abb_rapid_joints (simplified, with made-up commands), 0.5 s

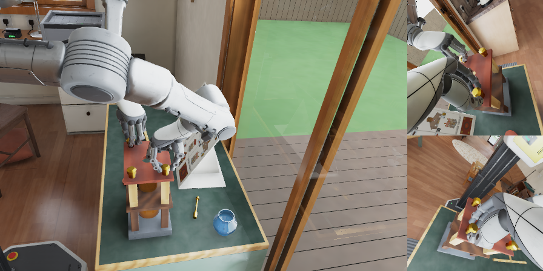R joints 91 37 -124 60 -32 85 29, 605 -178 286, 0 -1 -100, -98 20 0, 19, tips 16 32 134, 26 67 135, 7 67 134, -11 44 64. L joints 102 36 -129 118 6 -23 105, 511 -35 286, 0 1 -100, -49 87 1, 18, tips 16 -33 134, 26 -68 135, 7 -68 135, -11 -43 65. Torso joints 923. Base. Camera 518 -844 866, 23 79 -57, 97 -21 9
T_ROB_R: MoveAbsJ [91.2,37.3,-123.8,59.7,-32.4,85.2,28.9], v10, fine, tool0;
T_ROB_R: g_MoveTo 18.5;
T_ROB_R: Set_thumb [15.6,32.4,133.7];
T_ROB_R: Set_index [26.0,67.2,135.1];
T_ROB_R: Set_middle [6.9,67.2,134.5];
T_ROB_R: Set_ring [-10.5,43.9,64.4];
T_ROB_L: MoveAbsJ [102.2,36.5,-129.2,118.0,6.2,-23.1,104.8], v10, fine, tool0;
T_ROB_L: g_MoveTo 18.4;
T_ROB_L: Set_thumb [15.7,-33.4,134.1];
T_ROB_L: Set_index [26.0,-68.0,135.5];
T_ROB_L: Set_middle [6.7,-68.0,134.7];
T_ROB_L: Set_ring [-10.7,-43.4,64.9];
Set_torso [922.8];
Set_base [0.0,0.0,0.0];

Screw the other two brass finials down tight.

T_ROB_R: MoveAbsJ [88.3,54.2,-120.8,80.4,-18.8,49.6,69.9], v200, fine, tool0;
T_ROB_R: g_MoveTo 4.1;
T_ROB_R: Set_thumb [18.3,56.9,125.1];
T_ROB_R: Set_index [23.8,55.2,131.3];
T_ROB_R: Set_middle [6.4,56.6,130.6];
T_ROB_R: Set_ring [-10.6,45.7,60.4];
T_ROB_L: MoveAbsJ [99.4,32.4,-125.8,92.0,-10.4,34.1,73.6], v300, fine, tool0;
T_ROB_L: g_MoveTo 3.4;
T_ROB_L: Set_thumb [17.7,-58.3,125.1];
T_ROB_L: Set_index [23.9,-56.0,131.6];
T_ROB_L: Set_middle [6.6,-57.2,130.1];
T_ROB_L: Set_ring [-10.7,-44.7,60.9];
Set_torso [920.1];
Set_base [0.0,0.1,0.0];
